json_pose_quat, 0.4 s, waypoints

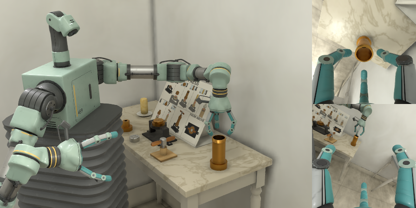R 325 -309 283, 60 77 -21, 78 -62 -5, 142, tips 0 -82 147, 71 41 147, -71 41 147. L 602 188 170, -1 1 -100, -34 94 1, 69, tips 0 43 146, 36 -21 146, -37 -21 146. Base. Camera 819 -1272 807, -30 90 -33, 95 30 -4
{"right": {"position": [0.325, -0.309, 0.283], "rotation": [0.292, -0.707, -0.322, -0.559], "gripper": 0.142, "thumb": [0.000, -0.082, 0.147], "index": [0.071, 0.041, 0.147], "middle": [-0.071, 0.041, 0.147]}, "left": {"position": [0.602, 0.188, 0.170], "rotation": [0.003, 0.171, -0.985, -0.004], "gripper": 0.069, "thumb": [0.000, 0.043, 0.146], "index": [0.036, -0.021, 0.146], "middle": [-0.037, -0.021, 0.146]}, "base": [0.000, 0.000, 0.000]}

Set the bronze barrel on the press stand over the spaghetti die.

{"right": {"rotation": [0.292, -0.706, -0.322, -0.559]}, "left": {"position": [0.601, 0.188, 0.107], "rotation": [0.003, 0.171, -0.985, 0.000], "index": [0.037, -0.021, 0.146], "middle": [-0.037, -0.022, 0.146]}}
